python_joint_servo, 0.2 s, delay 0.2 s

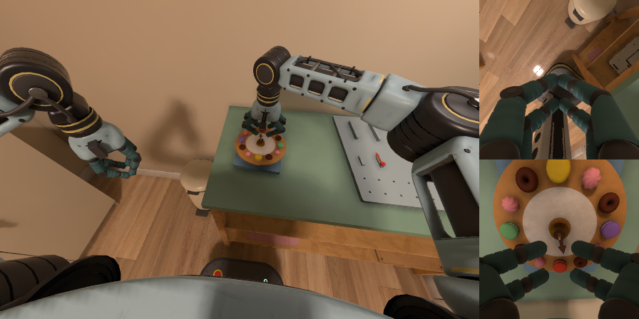R joints 99 14 -95 74 94 -88 -24, 538 -27 73, 9 -1 -100, 10 99 0, 24, tips 19 -20 109, 19 20 110, -19 20 109, -19 -20 109. L joints 105 90 -85 134 -75 104 -4, 323 316 122, 0 -1 -100, 64 -77 1, 0, tips 18 5 131, 19 -8 131, -19 -7 131, -19 7 130. Torso joints 563. Base. Camera 127 9 455, 60 6 -80, 11 -99 0
right.servo_j([1.726, 0.242, -1.658, 1.295, 1.645, -1.529, -0.422])
right.gripper.move(0.024)
right.move_thumb(0.019, -0.020, 0.109)
right.move_index(0.019, 0.020, 0.110)
right.move_middle(-0.019, 0.020, 0.109)
right.move_ring(-0.019, -0.020, 0.109)
left.servo_j([1.838, 1.564, -1.486, 2.345, -1.316, 1.812, -0.062])
left.gripper.move(0.000)
left.move_thumb(0.018, 0.005, 0.131)
left.move_index(0.019, -0.008, 0.131)
left.move_middle(-0.019, -0.007, 0.131)
left.move_ring(-0.019, 0.007, 0.130)
torso.move(0.563)
base.move(0.000, 0.000, 0.000)

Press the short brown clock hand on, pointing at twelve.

right.servo_j([1.708, 0.248, -1.653, 1.302, 1.637, -1.511, -0.524])
right.move_ring(-0.019, -0.020, 0.108)
left.move_thumb(0.018, 0.004, 0.130)
left.move_index(0.019, -0.004, 0.129)
left.move_middle(-0.019, -0.003, 0.129)
left.move_ring(-0.019, 0.003, 0.128)
base.move(0.000, 0.000, -0.001)
